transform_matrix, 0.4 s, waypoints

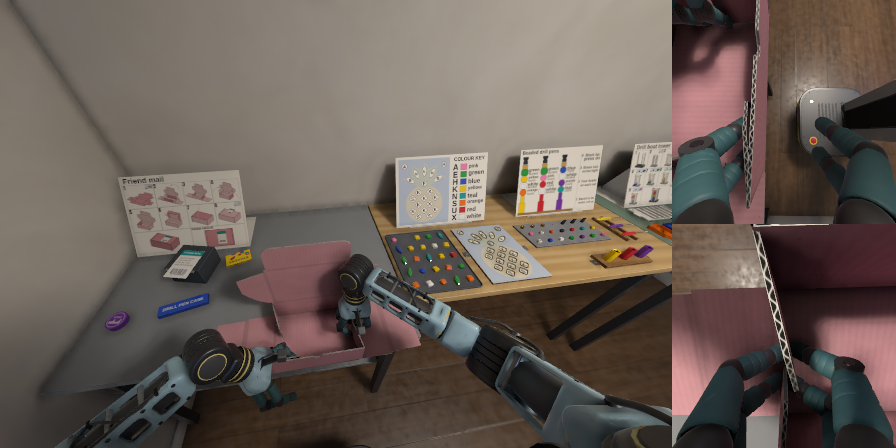R 420 -106 796, -13 0 -99, 2 100 0, 0, tips 17 -1 126, 19 12 128, -19 7 126, -19 -7 126. L 314 83 819, 0 -49 -87, -100 0 0, 63, tips 19 40 131, 19 -39 131, -19 -39 131, -19 40 131. Base. Camera 134 -11 1446, 75 -11 -65, -15 -99 0
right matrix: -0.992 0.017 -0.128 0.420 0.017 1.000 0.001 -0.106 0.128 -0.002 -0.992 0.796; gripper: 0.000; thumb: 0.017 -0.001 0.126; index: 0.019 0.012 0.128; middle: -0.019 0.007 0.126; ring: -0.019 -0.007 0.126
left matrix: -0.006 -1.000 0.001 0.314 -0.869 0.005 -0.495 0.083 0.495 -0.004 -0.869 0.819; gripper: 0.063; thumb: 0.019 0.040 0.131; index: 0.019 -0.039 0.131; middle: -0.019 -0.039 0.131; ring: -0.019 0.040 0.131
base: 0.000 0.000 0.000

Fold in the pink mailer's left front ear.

right matrix: -0.991 0.028 -0.132 0.420 0.028 1.000 0.002 -0.106 0.132 -0.002 -0.991 0.786; thumb: 0.017 0.020 0.110; index: 0.019 -0.008 0.119; middle: -0.019 -0.007 0.120; ring: -0.019 0.007 0.120
left matrix: -0.002 -1.000 0.000 0.310 -0.867 0.002 -0.499 0.080 0.499 -0.001 -0.867 0.818; gripper: 0.049; index: 0.019 -0.034 0.131
